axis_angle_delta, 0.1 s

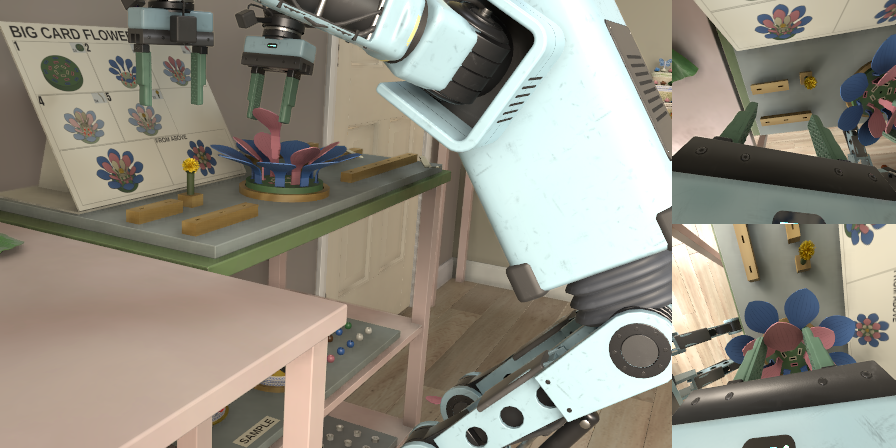R 435 110 959, 1 24 -97, 100 2 1, 50. L 485 292 991, 0 0 -100, -36 -93 0, 71. Base. Camera -219 1121 1085, 44 -86 -25, -88 -47 5

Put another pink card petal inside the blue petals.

right position: 0.0 0.2 -2.0; rotation: 0.95 0.29 -0.08 1.5; gripper: 4.8
left position: 0.0 0.0 0.0
base: 0.0 0.0 0.0
